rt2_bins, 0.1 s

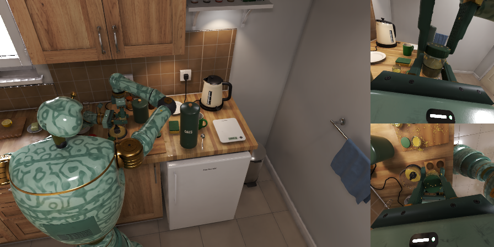R 466 -202 271, 0 1 -100, -100 -7 0, 43. L 462 -216 227, -19 -98 1, -98 19 1, 41. Base. Camera -711 -297 1215, 73 -16 -67, -20 -98 2

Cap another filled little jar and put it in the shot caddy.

0 127 128 128 128 129 89 178 128 128 128 128 128 127 182 128 128 128
